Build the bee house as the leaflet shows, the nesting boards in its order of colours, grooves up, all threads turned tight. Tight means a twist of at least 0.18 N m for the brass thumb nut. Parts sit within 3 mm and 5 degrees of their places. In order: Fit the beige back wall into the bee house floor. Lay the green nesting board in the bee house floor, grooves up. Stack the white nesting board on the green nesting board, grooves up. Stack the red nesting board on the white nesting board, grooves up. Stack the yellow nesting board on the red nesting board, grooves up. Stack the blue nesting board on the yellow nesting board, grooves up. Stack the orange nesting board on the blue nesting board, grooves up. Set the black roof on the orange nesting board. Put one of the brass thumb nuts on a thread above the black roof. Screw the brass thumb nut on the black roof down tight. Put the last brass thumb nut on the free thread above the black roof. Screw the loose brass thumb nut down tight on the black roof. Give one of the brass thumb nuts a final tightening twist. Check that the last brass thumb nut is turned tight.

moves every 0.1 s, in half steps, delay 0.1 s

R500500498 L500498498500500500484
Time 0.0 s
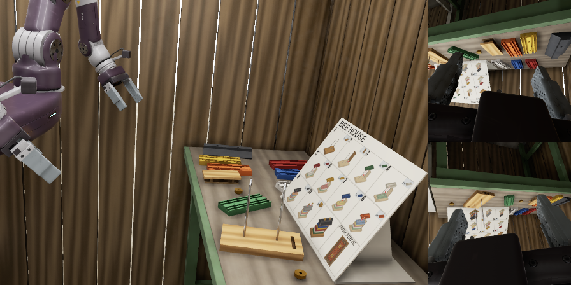C518 R428582440550576542438497579094e391472428 L440589601563575482534493594094e398480588

L514500491504506499500
L537500481512514501500
L547496479520522500500
L542490486524526501500
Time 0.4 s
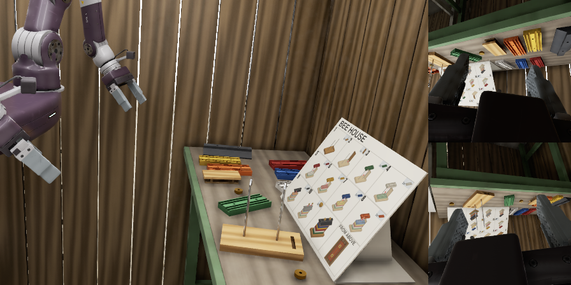C518 R428582440550576542438498579094e391472428 L445589598562577482541488590078e401480587

L534484493524528501500
L528480496525530499500
R498498500 L525482497525530499500
L525482497522530501500
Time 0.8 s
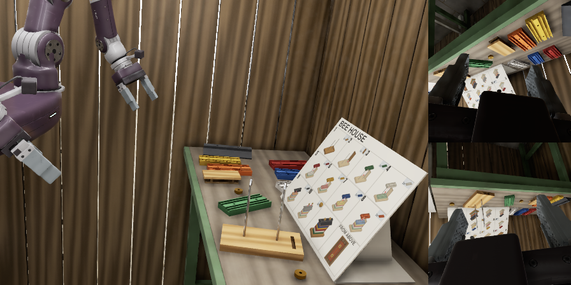C518 R428582440550576542438497579094e391472428 L452586597558580484557474578078e406477581

L525482497522530503500
L526482495522530503500
L524484495522530503500
L522486494522530501500
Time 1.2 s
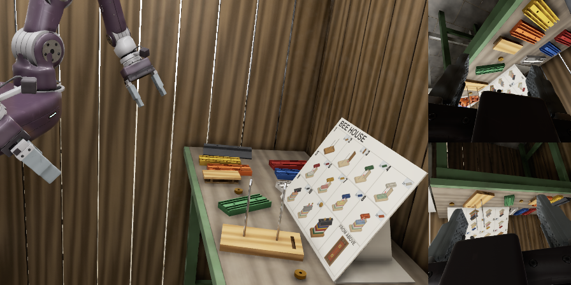C518 R428582440550576542438497579094e390472428 L458583596552584485575462554078e409475576

L522488494522530501500
L522490492522530503500
L522492491522530505500
L523494489522530505500
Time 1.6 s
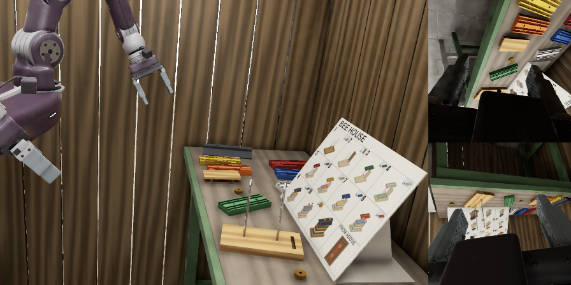C518 R428582440550576542438497579094e390472428 L463580595548587488586457527078e411473572

L523496489522532503500
L523496489522532503500
L521498488520530504500
L521502486520530504500
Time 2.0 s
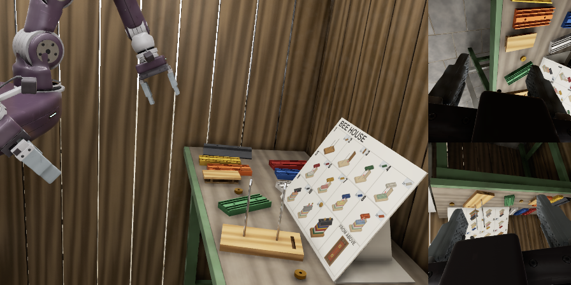C518 R428582440550576542438497579094e390472428 L468580593543590492590457502078e414473568

L524504485522530503500
L524506485522530503500
L524508483522532503500
L524510483520532502500
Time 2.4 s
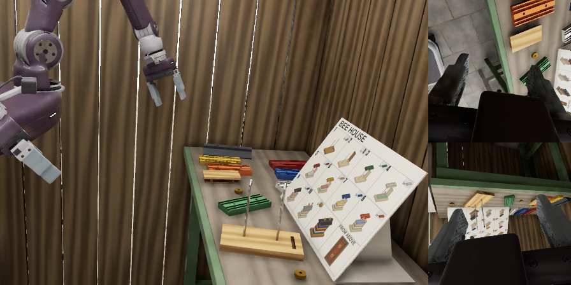C518 R428582440550576542438497579094e390472428 L474581590539592497588462471078e418473565

L525512481520530502500
L525514481520530500500
L525518481520532500500
L525520479520532500500
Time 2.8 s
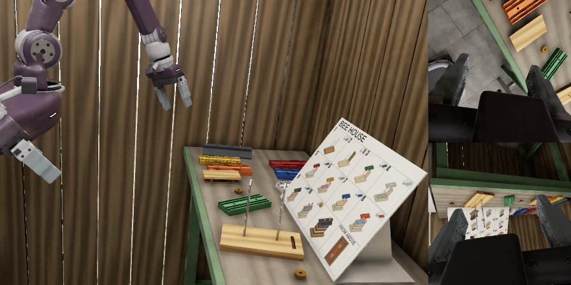C518 R428582440550576542438497579094e390472428 L480585586537593503578470445078e422475563

L527522477519532498500
L527524477519532498500
L529526478518534500500
L530530476518534500500
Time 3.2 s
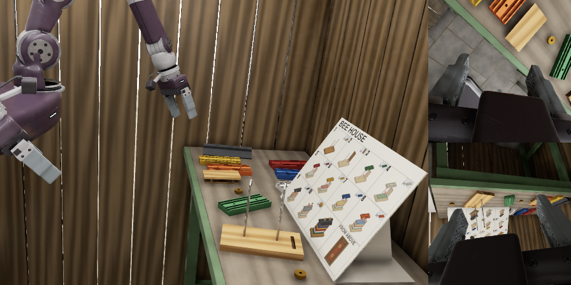C518 R428582440550576542438497579094e390472428 L486591581538592507561480423078e428480561

L530534476517534497500
L530538476515534497500
L530542476515534497500
L531546478515534499500
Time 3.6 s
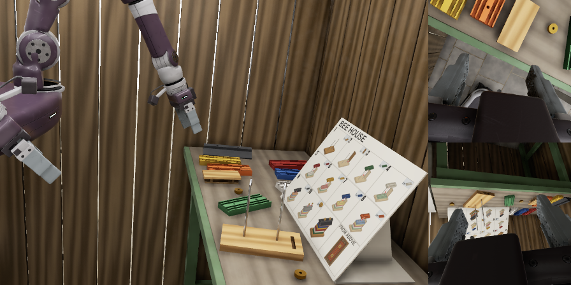C518 R428582439550576542438497579094e390472428 L493600576541591508538491408078e432488558

L535552481513532499500
L539562482511528498500
L531556488506518499500
L522542494
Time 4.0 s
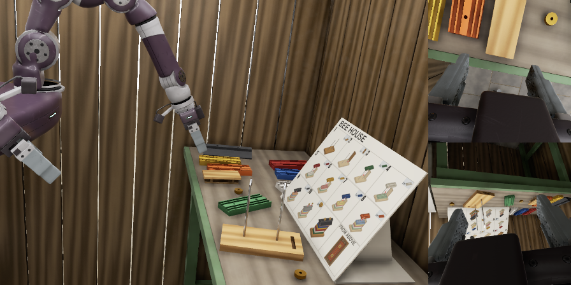C518 R428582439550576542438497579094e390472428 L501613572543590507516500401078e437502556

L513522499
L504506501
L498498500500500498500
hold
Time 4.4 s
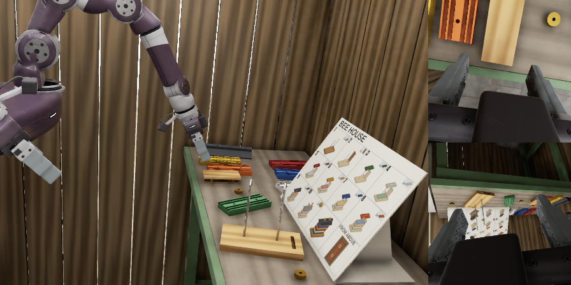C518 R428582440550576542438497579094e391472428 L504617571543590507515500401078e440508556

hold
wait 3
L498496502
hold
hold
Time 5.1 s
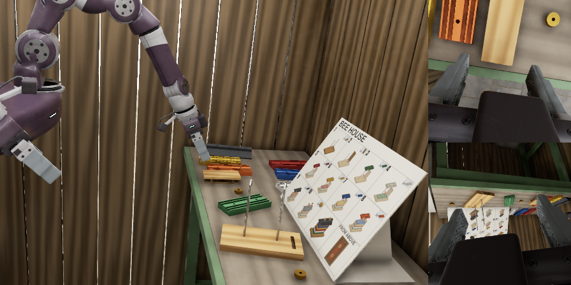C518 R428582440550576542438497579094e391472428 L504617571543590507515500401078e440508556

L500504500
L506530501
L514556501
L518562502
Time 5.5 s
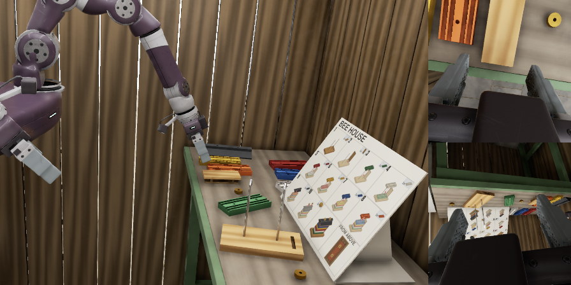C518 R428582439550576542438497579094e391472428 L504620572543590507515500401078e441511556

L518556502
L518544502
L514530501
L508516500
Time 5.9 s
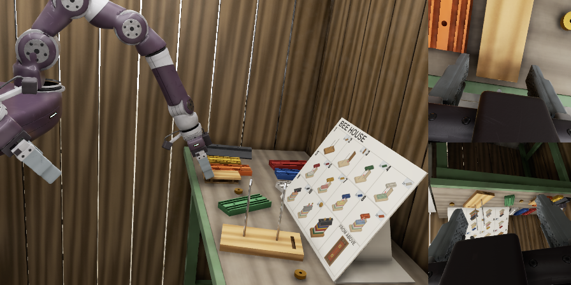C518 R428582440550576542438497579094e390472428 L509633572543590507515500401078e445524557

hold
hold
hold
hold
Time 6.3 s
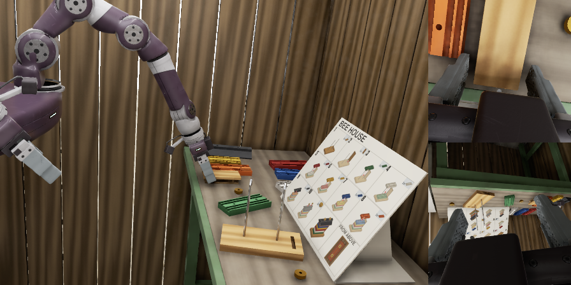C518 R428582440550576542438497579094e391472428 L510635572543590507515500401078e446526557

R498500500500500500460 L498498500500500500460
R498500500500500500460 L498498500500500500460
R498498500500500500464 L498498500500502500460
L498498500500502500490
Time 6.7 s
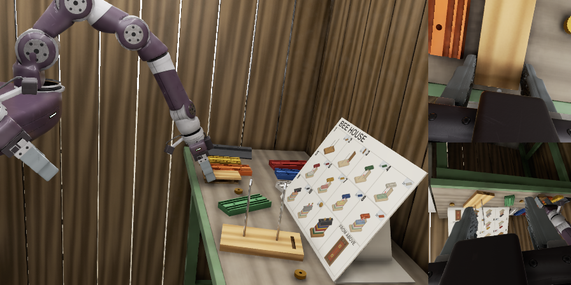C518 R428583439550576542438497579054e391472428 L510635572543590507515500401057e446526557

R498500498498498500500 L498490500500500500490
R512502484491488502500 L498454498500498500490
R527504469482478506500 L502414492
R535504462478472508500 L507400475504502501500
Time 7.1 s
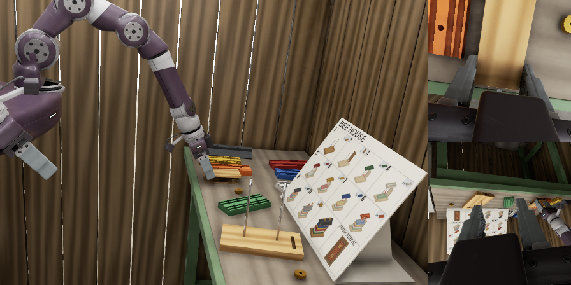C518 R430583438547578541435499576044e392471428 L510631572543590507515500401057e446522557

R538502465476472507500 L517406457508504500500
R539502470474474507500 L522420445519504496500
R541500472474476505500e512498509 L523430440530506494500e522434435
R542498476473476502500e525496509 L522438437534508493500e503474458
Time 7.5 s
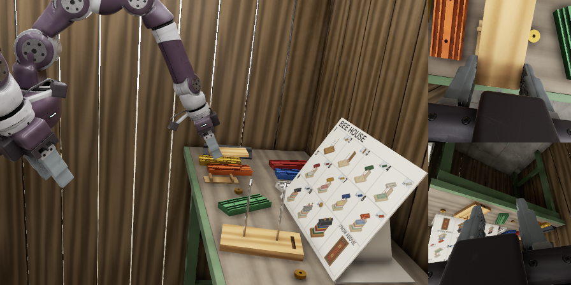C518 R438584430534587535420507560044e398470429 L514611564545588513513508401057e451501551

R539496480473476502500 L518440434535508491500
R541496482471476502500 L520440427534508487500
R543496483471476500500 L519442422532510484500
R544496485472478498500 L520444416526516483500
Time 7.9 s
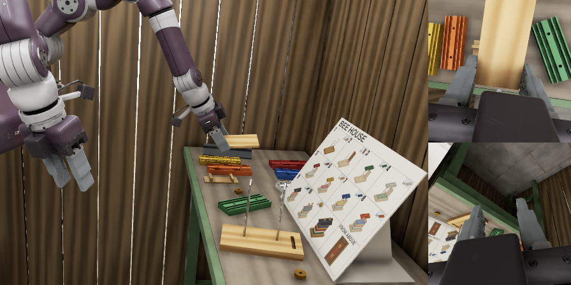C518 R448584425526594522410515542044e404470431 L519598549552579531508532406057e450494535

R543496489470478496500 L519444412522520482500
R543494491471478494500 L513448411514524481500
R543492491471478492500e509500508 L506454415508530483500e481482465
R541492490472478490500 L500464424503534484500
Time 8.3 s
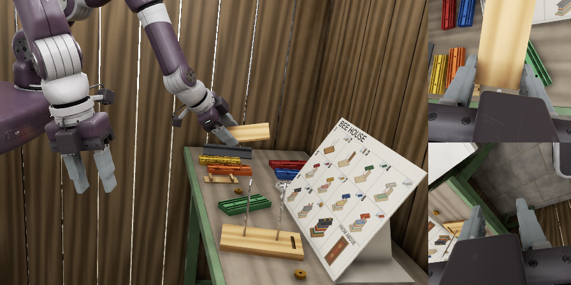C518 R457583422525597507406523524044e409469434 L523587533565567536502546411057e445492522

R542492495473476490500 L496470434499534485500
R542494497476474489500 L492476441497534487500
R540496496476474487500 L491480447497534487500
R539494498481474486500 L486482452495534485500
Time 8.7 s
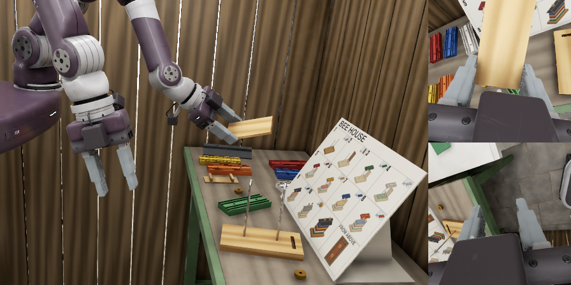C518 R468582420533594492406533497044e412470437 L523579515580557517484549414057e441488519

R536494502483472486500e494520507 L483484457496534483500e495498505
R532498505483470484500 L480488461496532483500
R529498506487468485500 L477490464494532482500
R525500507491466486500 L475490466494532480500
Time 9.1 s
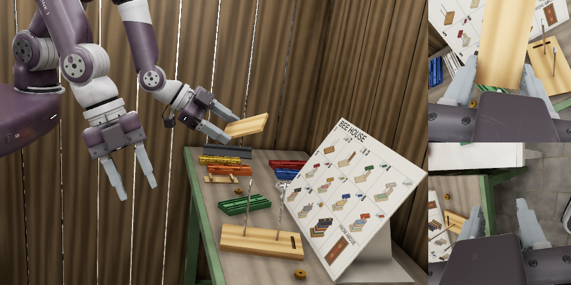C518 R477582420545588488413541472044e413473438 L520576504588547495469550419057e438487519

R523504509495466487500 L474494468496530479500
R519502508497466487500 L472496469495528476500
R512500509497464487500 L467496472495530476500
R508498510498464489500 L463498474495530476500
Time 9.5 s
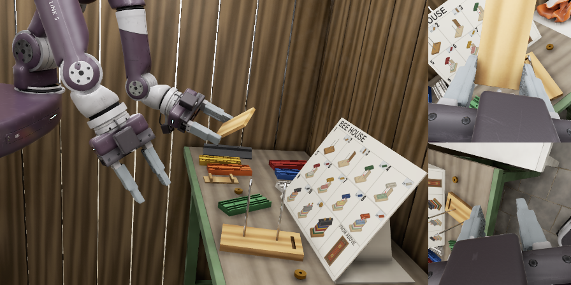C518 R482582422556583497428547449044e418474435 L514574496591532473460553425057e440490520

R506496509502466490500 L459500473495528476500
R505494507504466489500 L449504469497526477500
R505490507503464488500 L442508465497524477500
R503486505503464488500 L437512458497514485500
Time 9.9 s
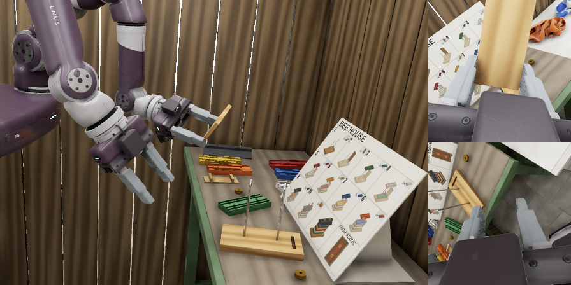C518 R484582424561578513448552433044e419476429 L505574489587515454454559433057e444497520

R501484504503464488500 L438516454
R501480504503464488500 L448514454
R503478505503466488500 L463508461
R505476505502466490500 L477504475
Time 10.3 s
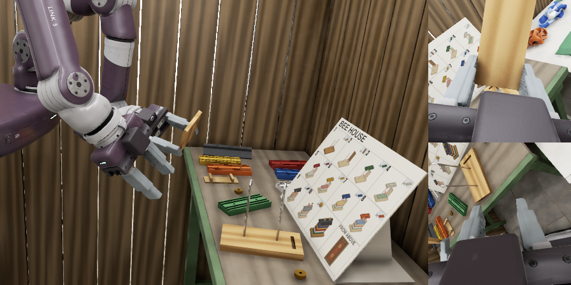C518 R485578425562572532473557422044e419477424 L493577479585509448454561435057e442503510

R505474507500464490500 L487502485
R504472509498464489500
R506472509498464489500
R508472512498464489500 L497498503
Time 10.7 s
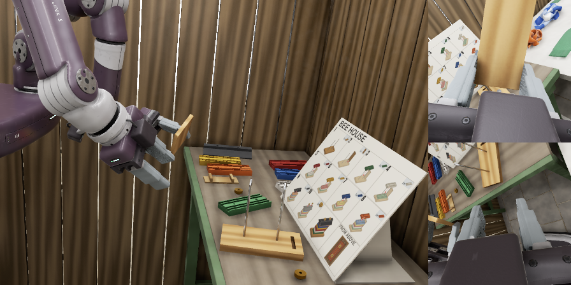C518 R486573426556567548499559419044e420479420 L490578475585509448454561435057e439504505

R508474512498466489500
R507474516498466491500
R506476520496464491500
R506478522496464491500
